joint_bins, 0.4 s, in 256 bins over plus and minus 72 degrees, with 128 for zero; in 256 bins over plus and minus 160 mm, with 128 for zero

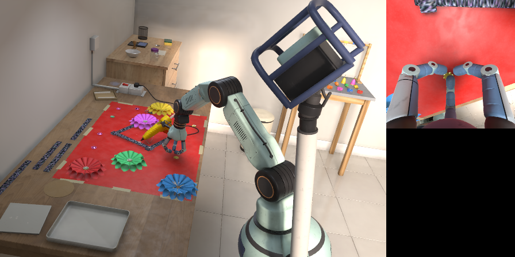R joints 50 42 81 15 45 89, 379 -462 772, 10 -5 -99, -85 -53 -5, 14, tips 0 -16 134, 13 7 133, -12 7 133. Torso joints 158. Base. Camera 222 1124 1722, 4 -89 -45, -99 -11 13

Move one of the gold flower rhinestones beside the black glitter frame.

126 129 125 121 137 135 64 128 127 127 129 129 128 126 129 128 128 128 128 128
